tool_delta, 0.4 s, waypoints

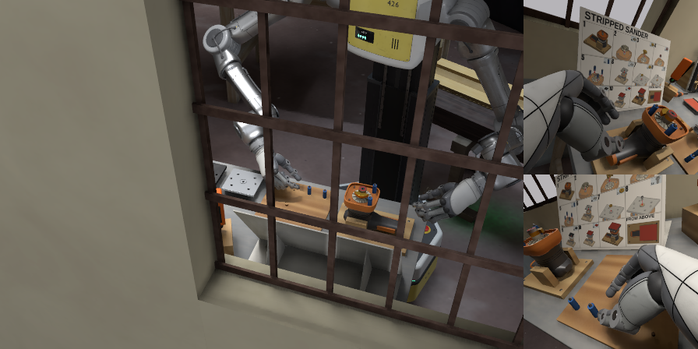R 53 1313 1412, 77 62 -15, -19 0 -98, 10, tips 15 32 134, 17 70 136, 7 47 80, -11 44 71. L 386 1211 1206, -71 57 42, 51 0 86, 27, tips 15 -29 134, 24 -72 136, 6 -72 135, -11 -73 131. Base. Camera 1358, -3 67 74, 100 4 0

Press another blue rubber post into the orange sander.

R502502518500500500500t500499500i500500500m500500500r500500499 L500500500500500500501t500500500i500499500m500500500 B500500500
